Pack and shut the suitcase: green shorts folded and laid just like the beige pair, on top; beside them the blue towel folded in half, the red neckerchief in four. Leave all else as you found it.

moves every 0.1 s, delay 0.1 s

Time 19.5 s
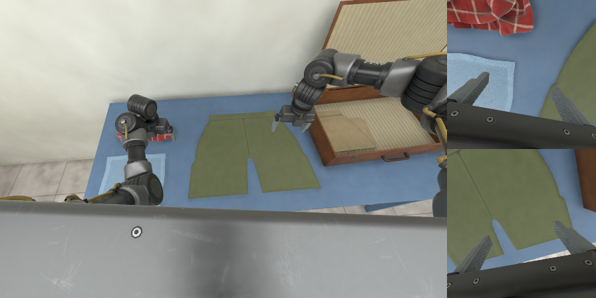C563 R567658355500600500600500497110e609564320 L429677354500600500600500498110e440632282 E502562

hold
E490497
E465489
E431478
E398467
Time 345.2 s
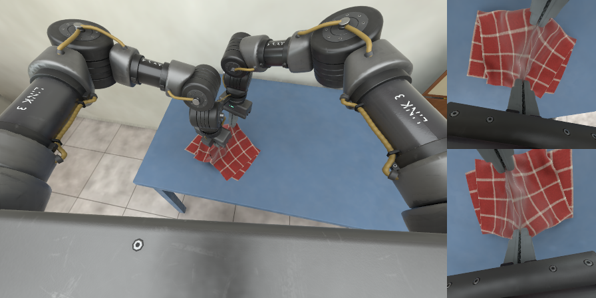C560 R509645361496600493414500552002e554549329 L495645338510598518586500448002e432556334 E503560

R502510505502500499500 L502511504
R502513504 L502513504501500499500
R502514503502500499500 L502515503
R502515502 L502515502502500499500
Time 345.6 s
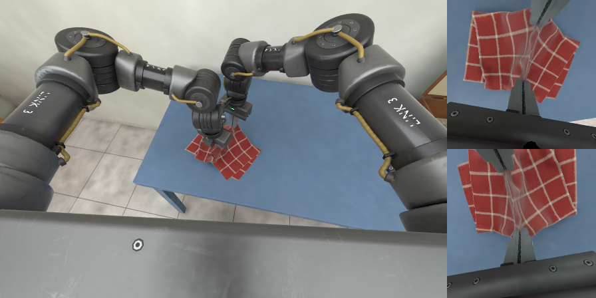C560 R510649362497600495414500552002e553551329 L496649340511598519586500448002e432559334 E503560

R502514501 L501513501
R501511501501500500500 L500511500
R500508500 L500508500
hold
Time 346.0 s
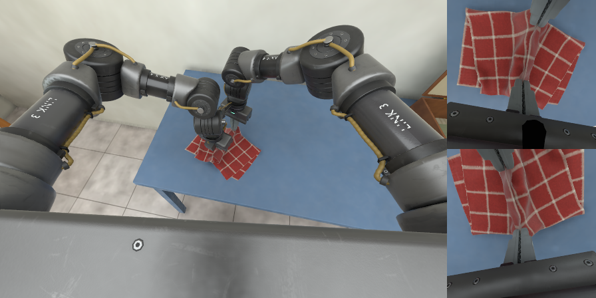C560 R511655363498600497414500552002e552555328 L497655340512597520586500448002e432564334 E503560

R500501500
hold
hold
R500505500 L500505500
R500510500 L500510500
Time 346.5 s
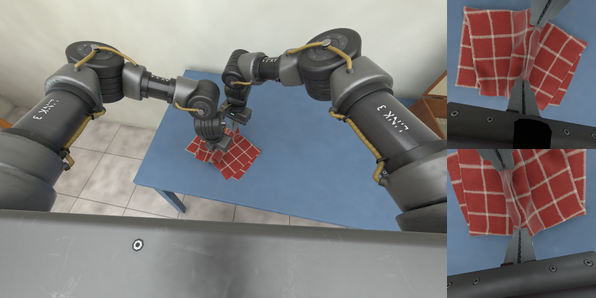C560 R510656363498600497414500552002e551556328 L497656340512597520586500448002e432565333 E503560

R500515500 L500514500
R500516500500500499525 L500515500501501500525e502509498
R500512499 L500512499e501506499
R499505499500500500526 L500506499500500500523
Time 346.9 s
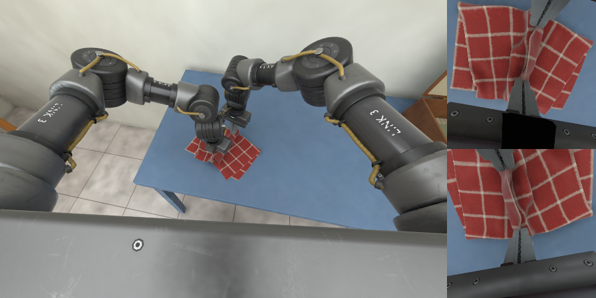C560 R511661363498600497414500552002e550560328 L497661340512597521585500448005e433568333 E503560

R500497500 L500497500
R501490501500500500511 L499490500
R501485501 L499484499
R500482501 L499481498
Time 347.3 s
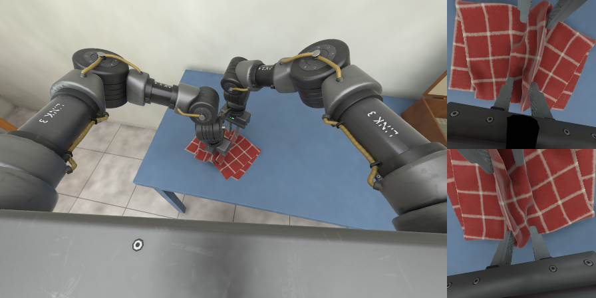C560 R511660363499600497414501552030e550559328 L496660340512597521585500448028e432566333 E503560

R500482501 L499482499
R501486500 L500486499
R500492500
L500497500
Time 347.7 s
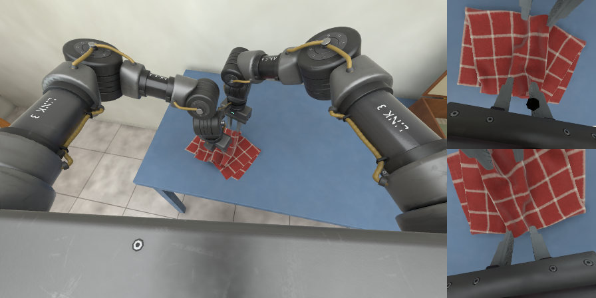C560 R511653364499600497414501552030e552554329 L496653340512597521585500448028e432562334 E503560

R500500500 L500500500
hold
hold
R502499499500503500500 L498500501500503500500
R505499499501506500500 L495499503500506500500
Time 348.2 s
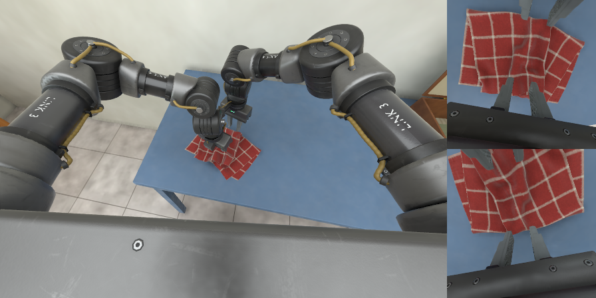C560 R511653364499600497414501552030e552554328 L496653340512597521585500448028e432562334 E503560

R509499498501509500500 L491499507500509500500
R512499497500512499500e513497501 L488499509499512501503
R514499496500515499500e516498501 L486499512499515501500
R515498497501517499500e519500501 L485498513499517501500
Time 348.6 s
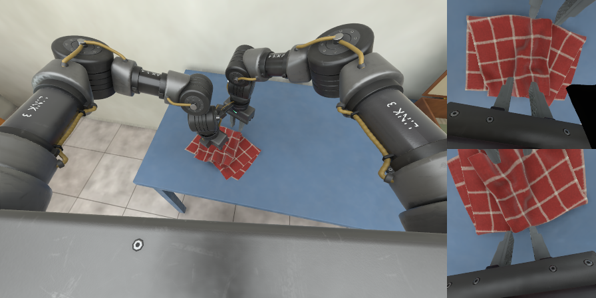C560 R514653363499600498423501564030e557554329 L492653343514597518577500436031e425561333 E503560

R515499496501518500500e521502502 L485499514498518502500
R515499496501518500503e519501502 L487498514498518502500
R514500496500519499500 L490499513499518502500
R512500497500518499500 L493500512499518501500e496492500
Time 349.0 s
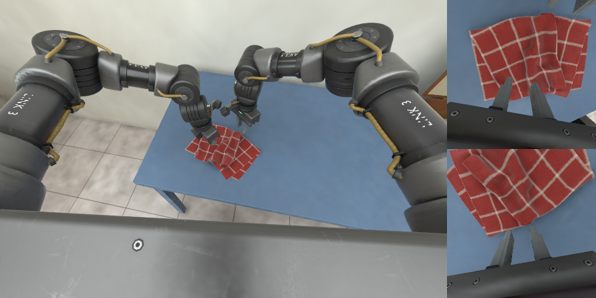C560 R520652362499600499439500579030e564554330 L487652348516598512561500421031e421559333 E503560

R510500497501518499500 L496500512499517502500e502490501
R509500497501518500500 L498499512499515502500
R508500497500518500500 L501500511499512503500
R508500497500518500500 L502501512499510503500
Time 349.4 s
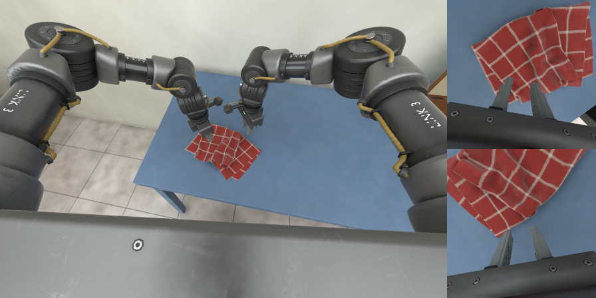C560 R524652360500600500462500592033e570556330 L485652353516598507540500408031e422556333 E503560

R506501496500518500500 L502501513500510503500
R506502496500518500500 L502501513500510503500
R505502496500518500500 L502501514500510503500
R505502496500518500500 L503502514500509504500
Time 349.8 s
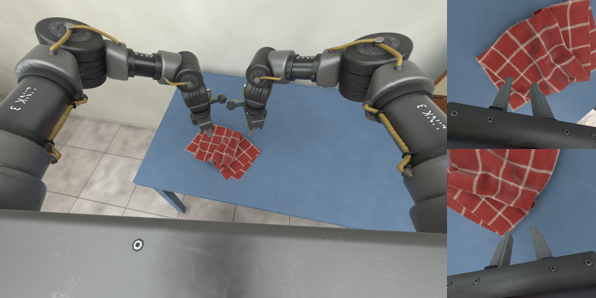C560 R527653359500600500486499599033e573558329 L485653358513599504526501403031e427554334 E503560

R505502496500518500500 L503503514500509504500
R504503495499518500500 L504503515500509503500
R504504495500518500500 L503503515500510503500
R503504496500518500500 L503504515500510503500
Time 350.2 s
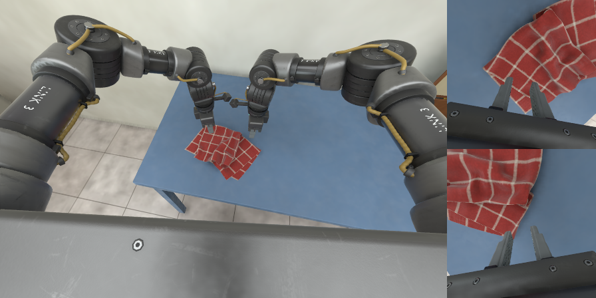C560 R529654357500600500516500599033e577561328 L487654365508600502511501401031e437554335 E503560

R503505496500518500500e504504499 L503504515500510504500
R503505496500518500500 L503505515500509504500
R503505496500518500500 L504505515500509504500
R504506496500517500500 L503506515499509503500
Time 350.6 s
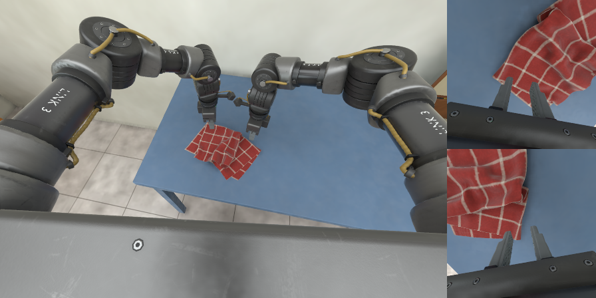C560 R531656356500600500541500591033e579563328 L488656371503600501497501400031e448556334 E503560

R503508497500516500500 L504508515500511502500
R503511498500514500500 L505511515500512501500
R502514498500512500500 L506515513500511501500e528523489
R502515499500510500500 L506516511501509500500e527527489
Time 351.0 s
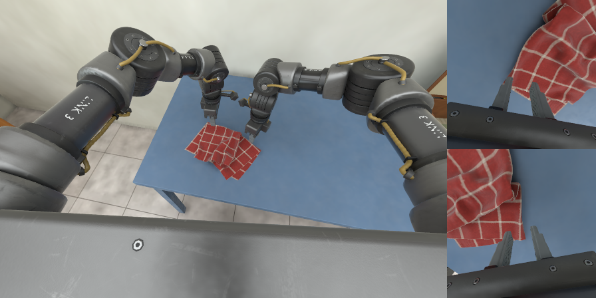C560 R532660355500600500559500580033e580568327 L490660377500600499481499402031e459562331 E503560

R502513499500507500500 L504514508501507500500
R501509499500505500500 L502509506501505500500
L502505503500503500500
L501501502
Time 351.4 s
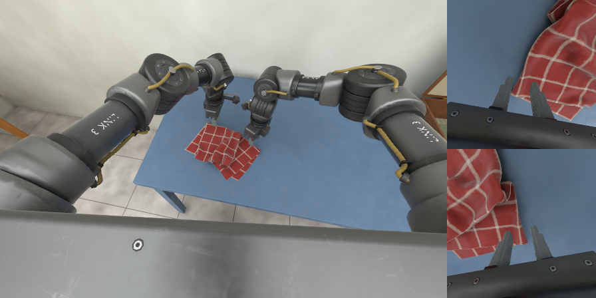C560 R532665354500600500567500575033e580571326 L491665380500600500473500404031e466569328 E503560

hold
R500500500
hold
R499503501 L500502499
R497506502500500500503 L501506498500500500504
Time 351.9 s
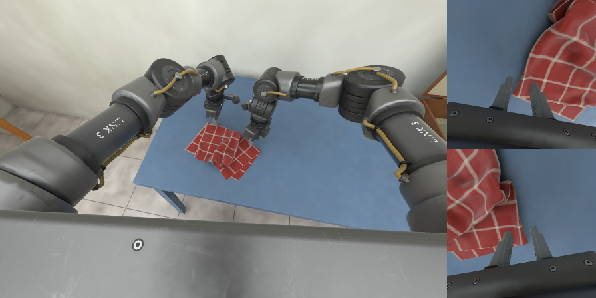C560 R533665354500600500567500574033e580571326 L491665380500600500472500404031e468570327 E503560

R496509502 L502509497
R496511503 L502511498
R496511502 L502510498
R497508501 L502508498501500501500
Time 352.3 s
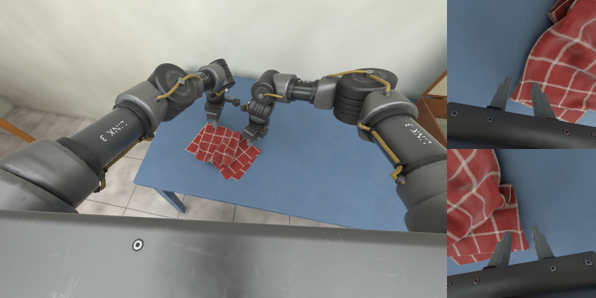C560 R531668355500600500567500574036e577573326 L492668380501600500472500404035e469573326 E503560

R499504501
hold
L500500500
hold
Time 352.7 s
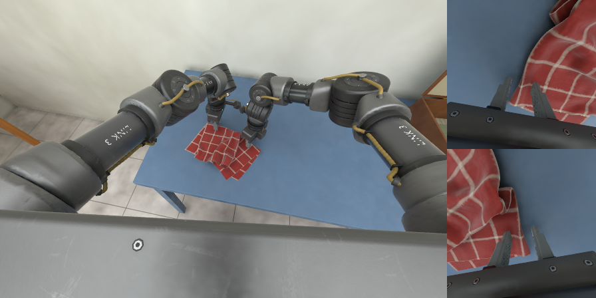C560 R530671356500600500567500574036e575575326 L492670379500600501472500404035e470575325 E503560

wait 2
R500500500 L500501499
R500501500 L500502499
R499502499 L500503500
R499503499 L500503500
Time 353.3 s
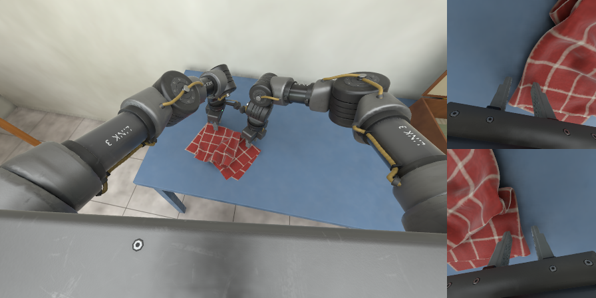C560 R530671356500600500567500574036e575575326 L492671379500600501472500404035e471576324 E503560

R500503500 L500503500
hold
R500502500 L500502500
R500502500 L500502500
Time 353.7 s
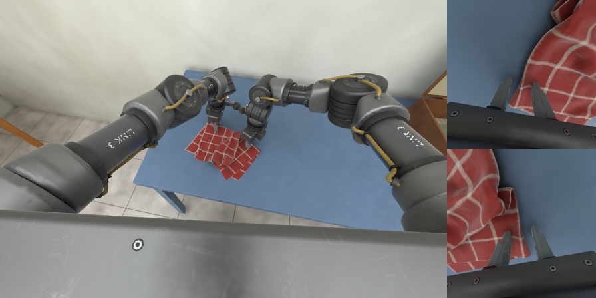C560 R530672356500600500567500574036e575575325 L492672379500600501472500404035e471577324 E503560

R500503500 L500503500
L500503500
R499502499 L500503500
R499502499500500500496 L500503500500500500496
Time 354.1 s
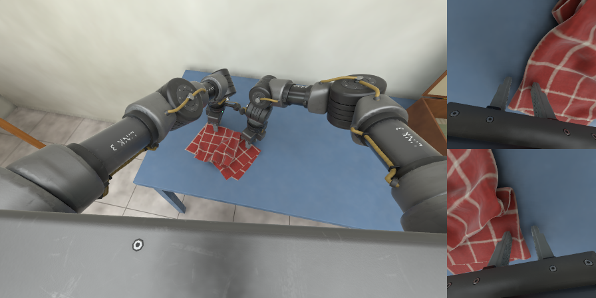C560 R530673356500600500567500574036e575576325 L493673379500600501472500404035e472578323 E503560

R500503499 L500503499
R500503500
R500503500
R500503500500500500495 L500503500500500500496
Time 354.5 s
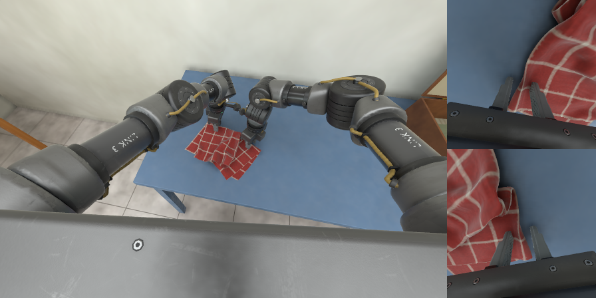C560 R530674356500600500567500574032e575577326 L493674379500600501472500404031e472579323 E503560

hold
R500502500500500500496 L500503499500500500495
hold
R500502500500500500495 L499503499500500500496
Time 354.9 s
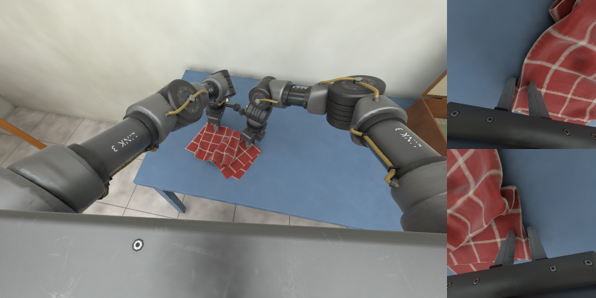C560 R530673356499600500567500574023e575577325 L492674379500600500472500404022e472578323 E503560

R500503499
hold
R500502499
hold
hold
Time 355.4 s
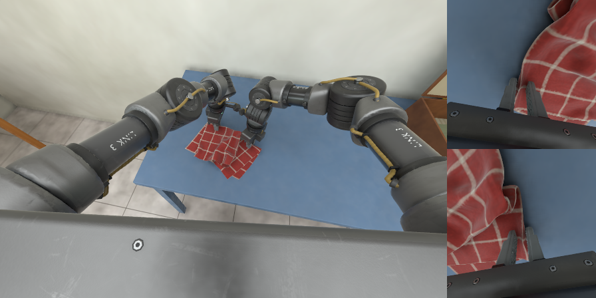C560 R530673355499600500567500574018e575577325 L492674379500600500472500404018e472578323 E503560

hold
R501503500
hold
R500502500
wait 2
R500503500
hold
R501502500
hold
R500502500500500499496 L500503499500500500496
hold
R500503500 L499503499
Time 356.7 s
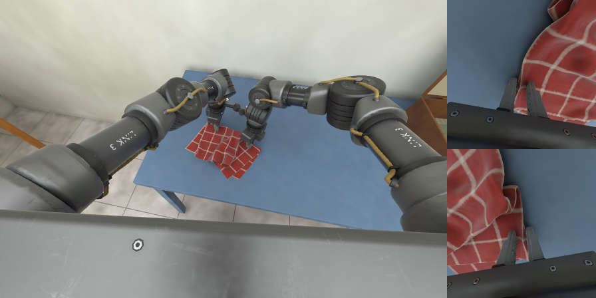C560 R530673355500600500567500574018e575577325 L492674379500600501472500404018e471578323 E503560

L499503499500500500497
hold
R500502500
R500502500500500500496 L500503500500500500497
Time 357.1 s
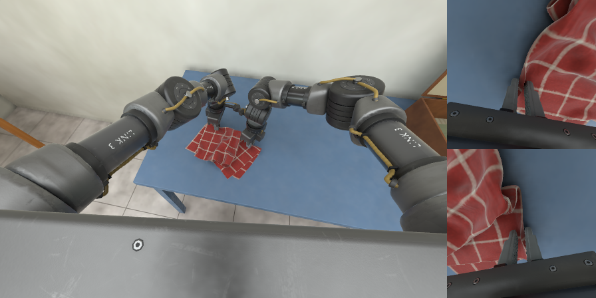C560 R530673355500600500567500574014e574577326 L492674379500600501472500404013e471578324 E503560

R500503499
R500503499500500500497 L499503499
hold
R500502500500500500497 L500503499500500500497
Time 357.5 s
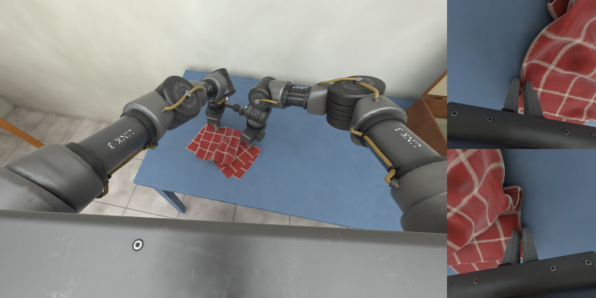C560 R530673355500600500567500574006e575577325 L492674379500600501472501404009e470577324 E503560

L500503499
R500503499
hold
R499502499 L499503498
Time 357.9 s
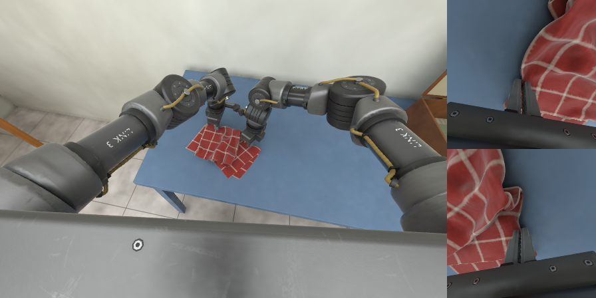C560 R529673355500600500567500574002e575577325 L492674378500600501472501404004e470577324 E503560

hold
hold
R500503500
L500502499
L500502499499500500495
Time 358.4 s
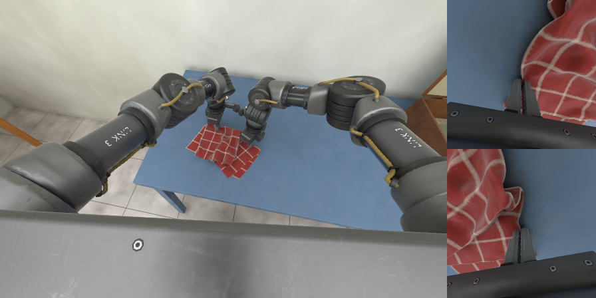C560 R529673355500600500567500574002e575577325 L492674378500600501472501404004e470577325 E503560

R500502500
L500503500
hold
hold
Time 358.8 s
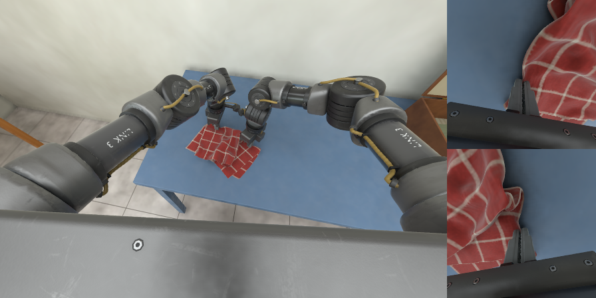C560 R529673355500600500567500574002e575577325 L492674378500600500472500404002e470577324 E503560

R500503500
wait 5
R500499500 L499499499500501500500
R501495499500499500500 L499495499500502500500
R501489499500498500500 L499489500500503500500
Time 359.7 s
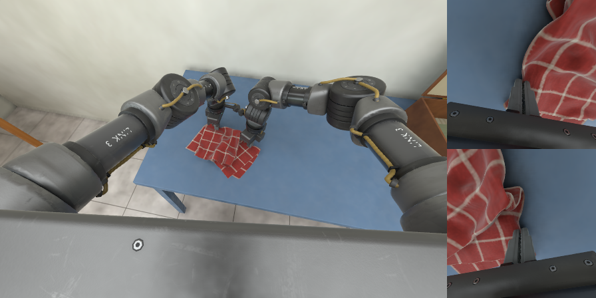C560 R529673354500600500567500574002e575576325 L492673378500600500471500404002e469576325 E503560

R502484498500497500500 L499483500500504500500
R502480498499496499500 L498479499500505500500
R503477497499496499500 L496476499500505500500
R501476496500496500500 L495476500499506500500
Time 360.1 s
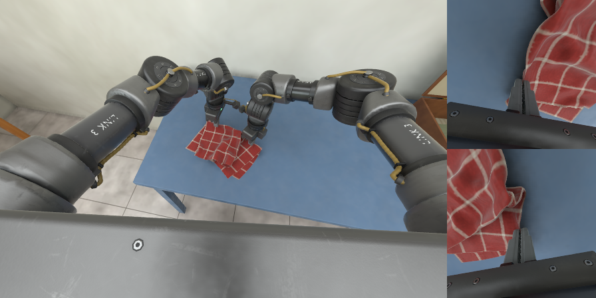C560 R530666354500600500563500577002e577573326 L491666378500600501466501406002e464570328 E503560

R503477495500497500500e510480503 L493477500499506500500
R504477493500497500500e509474504 L492477499500506500500
R503477492500496500500e507472504 L491477499500506500500
R502477491500496500500e506473503 L489477499500506500500
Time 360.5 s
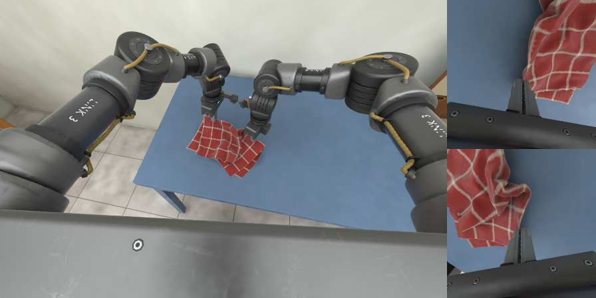C560 R531655351500600500559500581002e581562328 L488655378500600501457500410002e454557333 E503560

R502478491499497500500e507477501 L489478499499506500500
R502479490499497500500e507481500 L489478499500506500500
R501479490500497500500e503480502 L490479498500506500500
R499478490500497500500e502476501 L490479497500505500500
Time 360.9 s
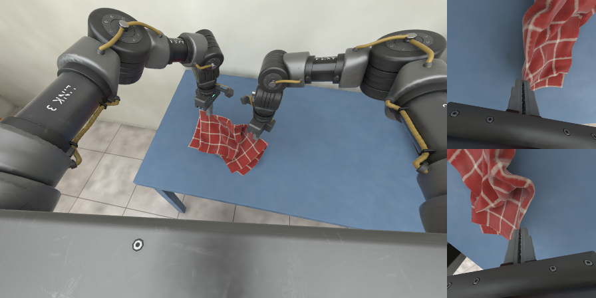C560 R532646347500600500555500583002e584553328 L484646377500600501450500414002e447549334 E503560

R497479490e501478501 L490479496499504500500
R496477490500499500500e500475500 L491477496
R497478489e498474499 L491478494
R497478488e498477499 L492478492
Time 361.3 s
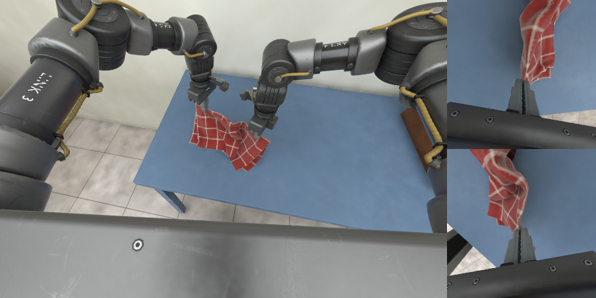C560 R531637343500600500554500584002e584542328 L480637375500600500447500416002e441541335 E503560

R496477487e499480498 L490478490500500500500
R495477487e498478498 L491477490
R494480486e495477498 L490480488
R494479486e495475497 L490478488
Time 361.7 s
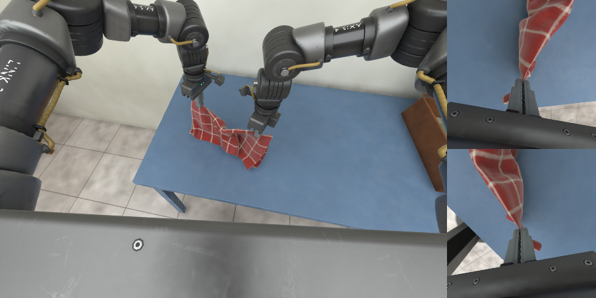C560 R529628338500600500554500584002e583533327 L476628371500600500447500415002e433534334 E503560

R494482485e497482497 L490482486
R494484484 L490484486
R494485484 L490485487
R493488483 L490489485
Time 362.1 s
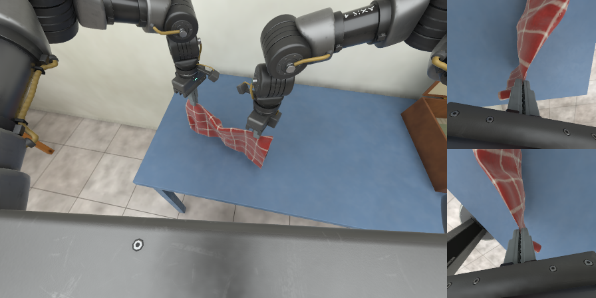C560 R527622332500600500554500584002e582528326 L473622366500600500446500416002e428529333 E503560

R492489482 L489489484
R491490481 L489490482
R490490480 L488490480e481488494
R489491479 L488492479
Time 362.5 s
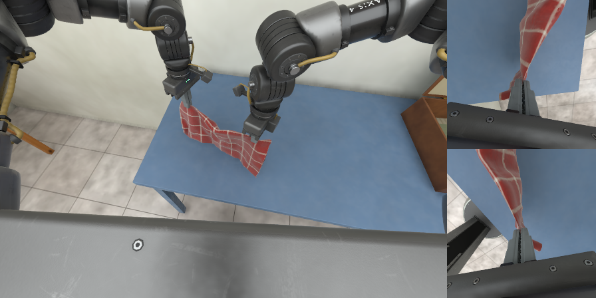C560 R524617325500600500554500584002e580525326 L468617359500600500447500415002e420526331 E503560

R488493478 L487493479
R488495478 L488495479
R487497479 L488496479
R488499480 L488499479
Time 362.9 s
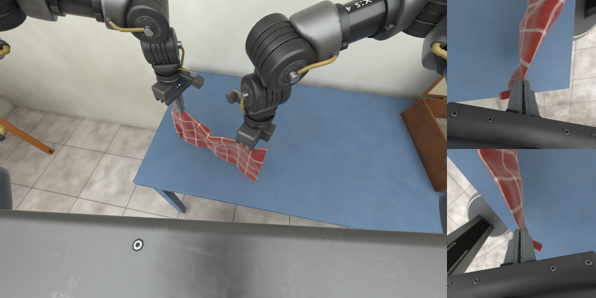C560 R519615315500600500554500584002e573522326 L463615350500600500447500415002e411522328 E503560

R488501480 L488501480
R488503480 L488504480
R488505480 L488505480
R489507482 L489507482
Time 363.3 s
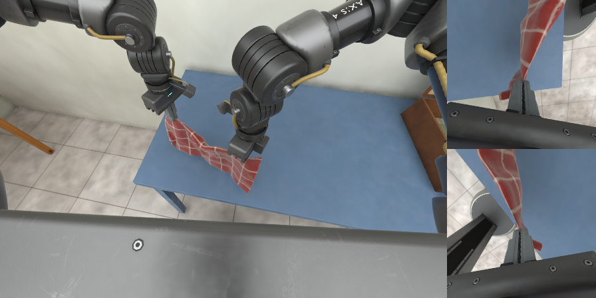C560 R514615308500600500554500584002e568523326 L458616343500600500447500415002e405523326 E503560

R490507485 L490507485
R492506488 L493506488
R495504492 L495504492
R498502496 L498502496
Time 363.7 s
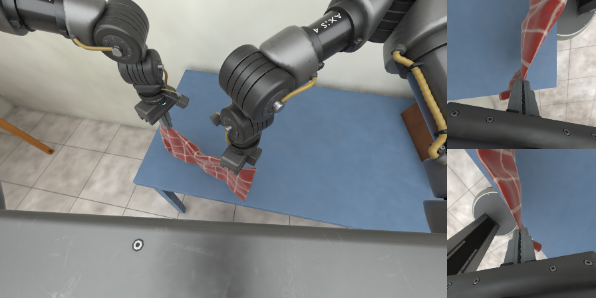C560 R510618301500600500554500584002e560525327 L455618336500600500447500415002e400525325 E503560

hold
hold
L500500500
hold
